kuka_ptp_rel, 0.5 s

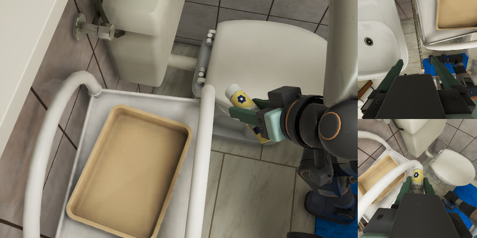R joints 104 -8 -102 94 -102 104 -29, 415 17 933, 47 -38 -79, -75 -65 -13, 33. L joints -34 127 34 92 120 -84 22, 439 372 1015, 0 0 -100, 0 -100 0, 80. Torso joints 293. Camera 445 314 1511, 12 -39 -91, -96 -28 0

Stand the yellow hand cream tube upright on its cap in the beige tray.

R: PTP_REL {A1 3.04, A2 8.92, A3 5.10, A4 -10.79, A5 10.02, A6 -7.02, A7 -5.32}
R: GRIP(29.0)
L: PTP_REL {A1 0.06, A2 0.05, A3 0.03, A4 -0.05, A5 0.06, A6 -0.10, A7 -0.01}
